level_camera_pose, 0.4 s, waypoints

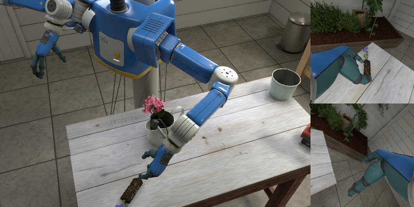R -397 692 874, 0 100 0, -60 0 -80, 96, tips 15 -12 123, 21 106 124, 4 106 125. L -47 883 556, -58 74 35, 14 -34 93, 33, tips 15 -14 124, 16 -80 126, 7 -44 74. Base. Camera 1031, 0 71 70, 100 0 0
R401673468500600500440500420096t500500500i500500500m500500500 L488721389442574535514466593033t500500500i500500500m500500500 B500500500

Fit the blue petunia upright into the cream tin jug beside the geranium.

L483726381464586536475454585032
